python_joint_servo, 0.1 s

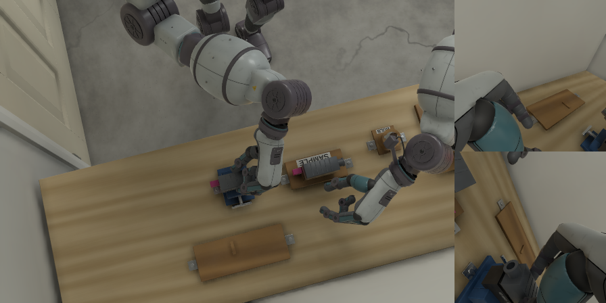R joints 26 13 -24 108 -32 -97 9, 636 -251 101, -9 -63 -77, 99 -16 1, 15, tips 21 33 153, 23 81 155, 9 56 79. L joints 75 26 -87 66 126 -36 -10, 762 -74 102, -39 -60 -70, -84 55 0, 19, tips 21 -30 153, 23 -86 155, 9 -54 93. Torso joints 553. Base. Camera 794 -353 1368, -18 8 -98, 38 93 0
right.servo_j([0.456, 0.224, -0.420, 1.881, -0.553, -1.699, 0.162])
right.gripper.move(0.015)
right.move_thumb(0.021, 0.033, 0.153)
right.move_index(0.023, 0.081, 0.155)
right.move_middle(0.009, 0.056, 0.079)
left.servo_j([1.312, 0.453, -1.510, 1.148, 2.191, -0.625, -0.168])
left.gripper.move(0.019)
left.move_thumb(0.021, -0.030, 0.153)
left.move_index(0.023, -0.086, 0.155)
left.move_middle(0.009, -0.054, 0.093)
torso.move(0.553)
base.move(0.000, 0.000, 0.000)

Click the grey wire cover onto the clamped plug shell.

right.servo_j([0.451, 0.226, -0.429, 1.880, -0.568, -1.691, 0.171])
right.gripper.move(0.000)
right.move_thumb(0.024, 0.064, 0.143)
right.move_index(0.028, 0.050, 0.143)
left.gripper.move(0.020)
left.move_index(0.022, -0.085, 0.155)
